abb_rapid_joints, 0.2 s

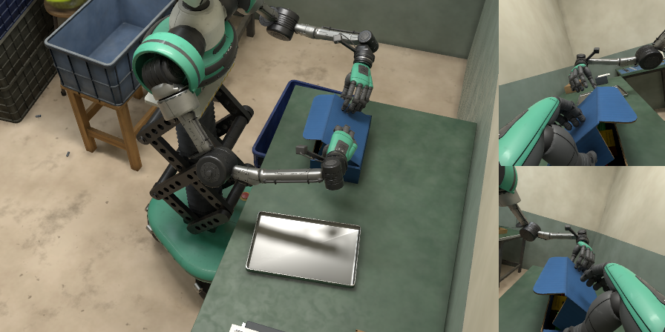R joints 41 23 -16 75 98 -98 -49, 476 -108 1001, -35 48 -81, 19 88 44, 79, tips 15 0 125, 21 95 125, 4 94 125, -12 94 122, -27 94 107. L joints 26 30 -16 93 99 -77 -43, 456 95 973, -20 -58 -79, -41 78 -47, 50, tips 15 -15 124, 21 -80 125, 4 -80 126, -12 -80 121, -27 -82 109. Torso joints 311. Base. Camera 776 -1335 2409, -27 58 -77, 92 39 -3
T_ROB_R: MoveAbsJ [41.2,22.5,-15.6,74.7,97.7,-98.0,-49.4], vmax, fine, tool0;
T_ROB_R: g_MoveTo 79.1;
T_ROB_R: Set_thumb [15.0,0.3,124.6];
T_ROB_R: Set_index [21.5,94.9,125.1];
T_ROB_R: Set_middle [3.9,94.0,125.1];
T_ROB_R: Set_ring [-12.5,94.0,121.9];
T_ROB_R: Set_little [-27.4,94.4,107.3];
T_ROB_L: MoveAbsJ [25.6,30.4,-15.5,92.6,99.2,-77.2,-42.5], vmax, fine, tool0;
T_ROB_L: g_MoveTo 49.9;
T_ROB_L: Set_thumb [15.1,-14.7,124.3];
T_ROB_L: Set_index [20.8,-79.6,125.1];
T_ROB_L: Set_middle [3.7,-79.6,125.6];
T_ROB_L: Set_ring [-12.2,-79.7,121.4];
T_ROB_L: Set_little [-27.4,-82.0,109.1];
Set_torso [310.9];
Set_base [0.0,0.0,0.0];

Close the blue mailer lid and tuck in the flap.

T_ROB_R: MoveAbsJ [35.7,26.6,-15.3,93.1,89.7,-88.5,-32.7], vmax, fine, tool0;
T_ROB_R: g_MoveTo 80.2;
T_ROB_R: Set_thumb [15.1,-0.2,124.6];
T_ROB_R: Set_index [21.5,94.5,125.0];
T_ROB_R: Set_middle [4.0,94.1,125.0];
T_ROB_R: Set_ring [-12.4,94.4,121.9];
T_ROB_R: Set_little [-27.8,96.2,106.8];
T_ROB_L: MoveAbsJ [25.5,30.4,-15.5,92.8,99.1,-77.2,-42.5], vmax, fine, tool0;
T_ROB_L: g_MoveTo 50.2;
T_ROB_L: Set_thumb [14.9,-14.9,124.3];
T_ROB_L: Set_index [21.5,-78.8,125.1];
T_ROB_L: Set_ring [-12.2,-79.9,121.4];
T_ROB_L: Set_little [-27.5,-82.2,109.0];
Set_base [0.0,0.1,0.0];
